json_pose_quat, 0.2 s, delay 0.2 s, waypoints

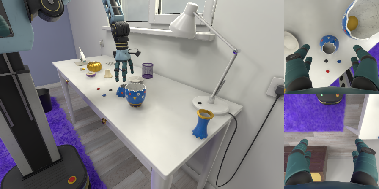R 553 27 366, 0 0 -100, 0 100 0, 112, tips 19 -66 131, 19 66 131, -19 66 131, -19 -66 131. L 216 490 118, 5 4 -100, 58 -81 0, 107, tips 18 62 131, 19 -62 131, -19 -62 131, -19 62 131. Camera 817 103 371, -68 57 -46, 64 77 2
{"right": {"position": [0.553, 0.027, 0.366], "rotation": [0.001, 0.000, -1.000, 0.001], "gripper": 0.112, "thumb": [0.019, -0.066, 0.131], "index": [0.019, 0.066, 0.131], "middle": [-0.019, 0.066, 0.131], "ring": [-0.019, -0.066, 0.131]}, "left": {"position": [0.216, 0.490, 0.118], "rotation": [0.011, -0.952, -0.305, -0.031], "gripper": 0.107, "thumb": [0.018, 0.062, 0.131], "index": [0.019, -0.062, 0.131], "middle": [-0.019, -0.062, 0.131], "ring": [-0.019, 0.062, 0.131]}}

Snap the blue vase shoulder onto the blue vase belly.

{"right": {"position": [0.554, 0.027, 0.366]}, "left": {"position": [0.197, 0.492, 0.073], "rotation": [0.012, -0.944, -0.327, -0.032]}}
